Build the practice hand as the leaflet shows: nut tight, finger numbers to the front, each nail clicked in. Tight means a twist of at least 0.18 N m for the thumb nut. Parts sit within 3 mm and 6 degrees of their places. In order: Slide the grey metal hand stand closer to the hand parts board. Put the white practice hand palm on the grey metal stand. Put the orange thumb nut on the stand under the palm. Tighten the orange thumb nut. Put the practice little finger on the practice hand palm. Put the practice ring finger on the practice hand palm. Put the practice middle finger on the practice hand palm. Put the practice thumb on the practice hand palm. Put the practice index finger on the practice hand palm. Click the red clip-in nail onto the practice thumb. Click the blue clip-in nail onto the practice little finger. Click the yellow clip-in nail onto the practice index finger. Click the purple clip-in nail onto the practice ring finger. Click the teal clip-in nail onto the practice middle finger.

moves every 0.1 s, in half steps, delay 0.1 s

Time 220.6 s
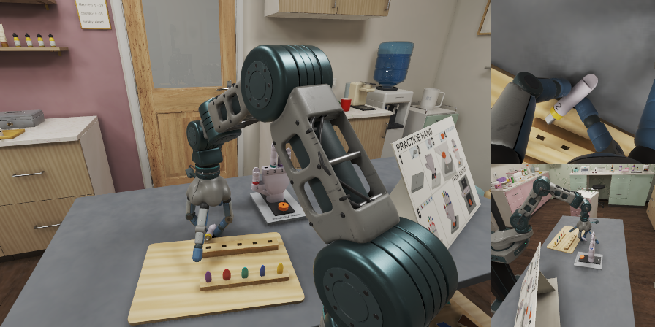C524 R476611388499600493599500489015t500483658i624500638m500517659r376500638e512511340

Rt500505496i496500504m500490494r504500504
Rt500507495i493500506m500486492r507500506
Ri493500506
Ri493500505m500488494r507500505
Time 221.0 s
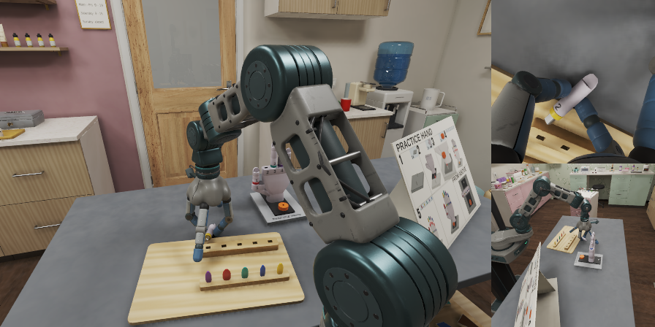C524 R476611388499600493599500489013t500484657i619500642m500516657r381500642e512511340

Ri493500505r507500505
Ri493500505r507500505
Ri493500505r507500505
Ri493500505r507500505
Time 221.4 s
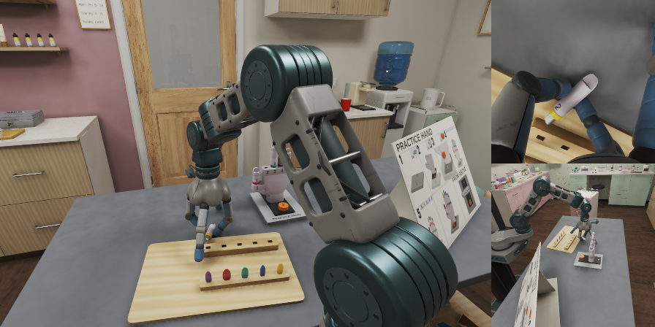C524 R476611388499600493599500489013t500484657i611500648m500516657r389500648e512511340

Ri493500504r507500504
R502496500t500507497i495500503r506500504
R502488500
R500480500i496500502r503500502
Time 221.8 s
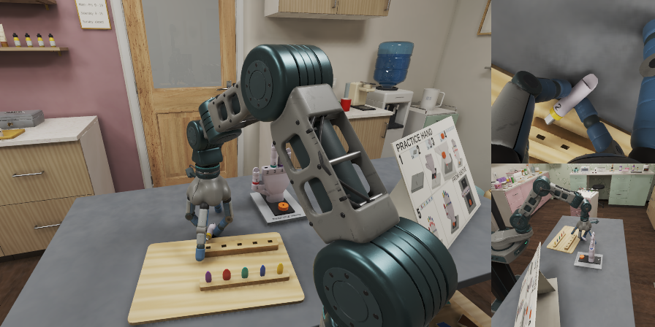C524 R476610388499600493599500489013t500484657i604500653m500516657r397500653e512511340

R500472500i497500501r500500499
R500464500500498500500
R504458497502494498500i497500501r500500499
R510454488504492497500i497500501r505500502
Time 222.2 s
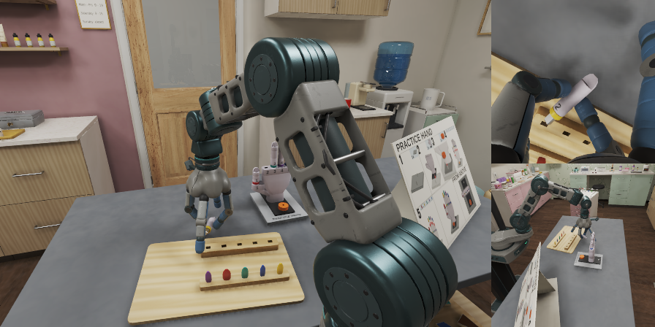C524 R476604388499600493600500490013t500484657i600500654m500516657r398500653e514509338

R519450474507490496500
R536454458507486496500
R551466441504484499500
R560484433502486500500
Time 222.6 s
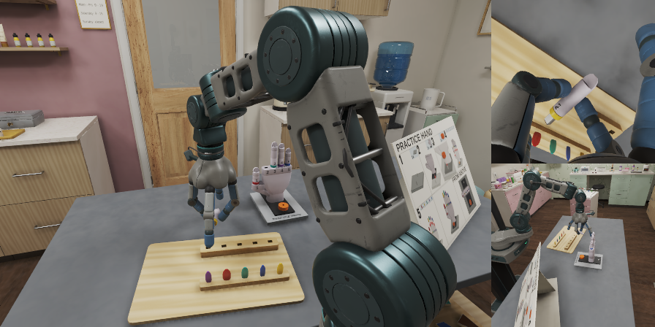C524 R481595381501600498600499499013t500484657i597500655m500516657r402500655e517503330

R562500431500486500500
R554516436500486500500
R545530448500488502500
R530536465500490500500
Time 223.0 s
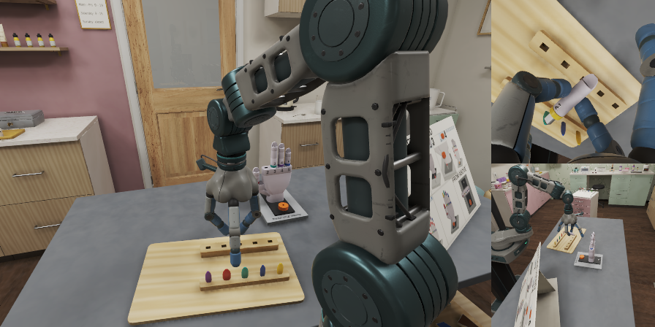C524 R493596367500600500600500509013t500484657i597500656m500516657r402500655e527496316

R517536482500492500500
R507528495
hold
R500502500
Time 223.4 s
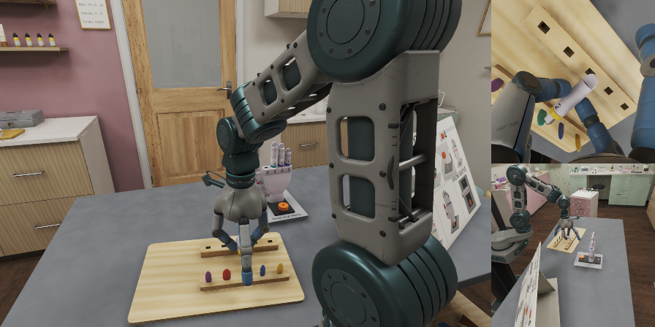C524 R496602364500600500599500514013t500484657i597500656m500516657r403500655e528495314

hold
hold
R500506500
R500514500t500505498m500491496
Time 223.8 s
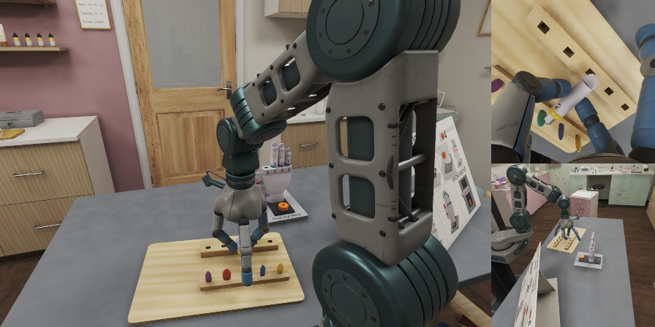C524 R496602364500600500599500513013t500484657i597500656m500516657r403500655e528495315

R500516500m500492496
R500512500t500504499i502500499m500493497r498500499
R500508498i504500499r496500499
Ri505500498m500494497r495500498
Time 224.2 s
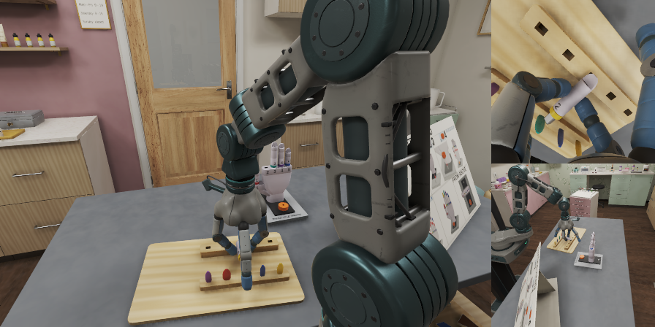C524 R496605364500600500599500513014t500483657i598500655m500516657r402500655e527496316

R502504498t500504498i505500498r495500498
R502504498i504500497r496500497
R502506498i504500497m500494497r496500497
R500506498i503500498r497500498
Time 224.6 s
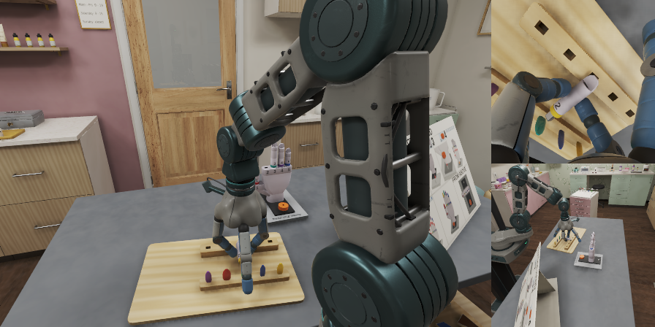C524 R496606364500600500599500513014t500483657i604500652m500516657r396500652e527496316

R500506498
R500504500t500503499i502500499r498500499
R502506500i502500499r498500499
R502506500
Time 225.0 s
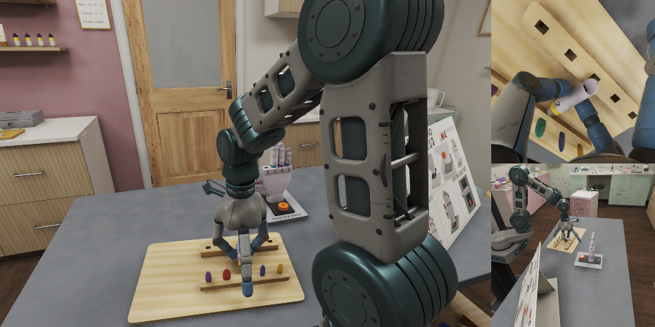C524 R496607363500600500599500513014t500483657i607500651m500516657r393500651e527496317

R502504498m500495498
R501502496
R501502494
R501500494
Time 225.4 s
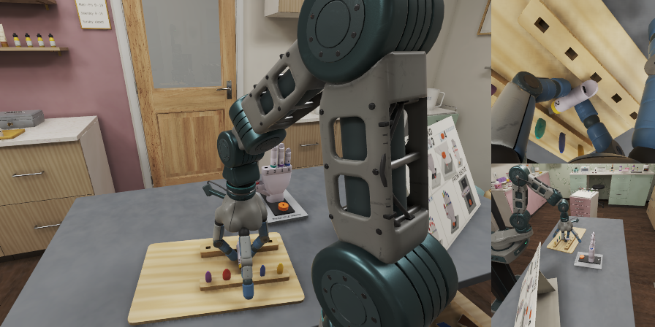C524 R497608363500600500599500513014t500483658i608500650m500516657r392500650e527496317

R501496496
R501492496
R501490494
R500490492
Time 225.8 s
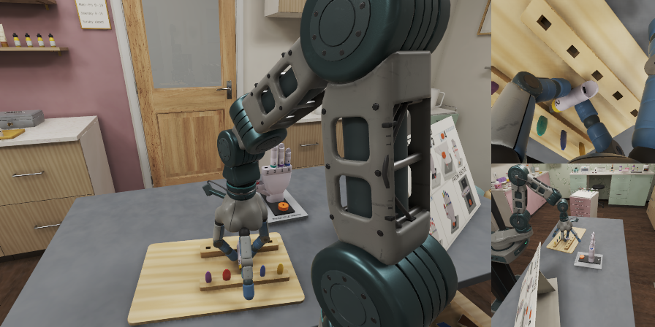C524 R497607362500600500599500513014t500483658i608500650m500516657r392500650e527496315

R500490492
R501490494
R501490494
R500490492
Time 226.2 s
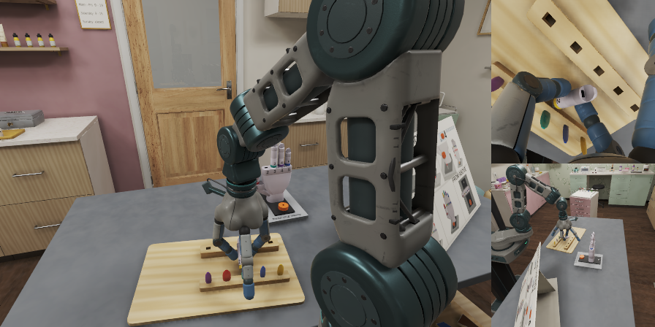C524 R497605360500600500599500513014t500483658i608500650m500516657r392500650e528495313

R502492491
R502492491
R500492492i501500499m500496498r499500499
R500492492i502500499r498500499
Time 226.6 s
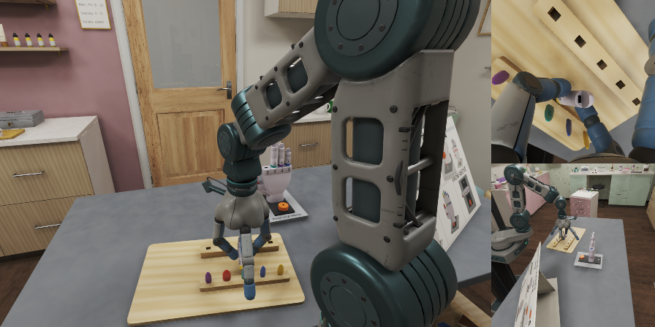C524 R497603359500600500599500513014t500483658i608500650m500516657r392500650e529494311

R501494504
R499494515i502500499r498500499
R499496515
hold
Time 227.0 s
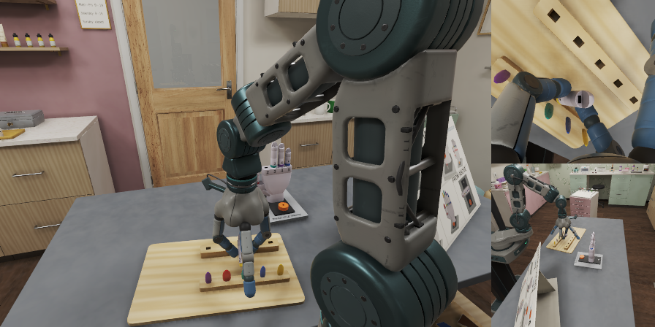C524 R497602360500600500599500513014t500483658i611500649m500516657r389500649e529494311

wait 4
R500500500
hold
hold
R500504500
R500506500
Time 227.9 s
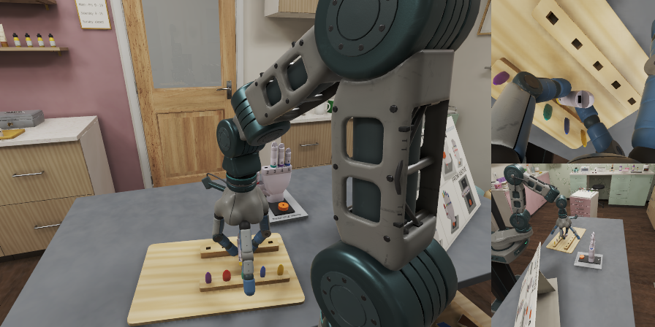C524 R497602360500600500599500513014t500483658i611500649m500516657r389500649e529494311

R500504498
R501502496
R501500494
R501500494
